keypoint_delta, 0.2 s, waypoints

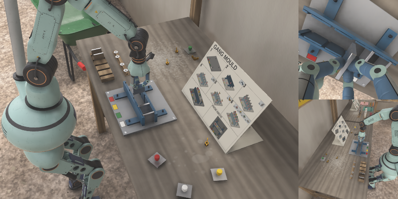R -47 933 1036, -2 100 6, 38 6 -92, 3, tips 0 -15 146, 4 4 145, -7 4 144. Base. Camera 1076, 0 70 71, 100 0 0

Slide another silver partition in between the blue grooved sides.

R499512499504500496501500504t500514492i485489488m515491490
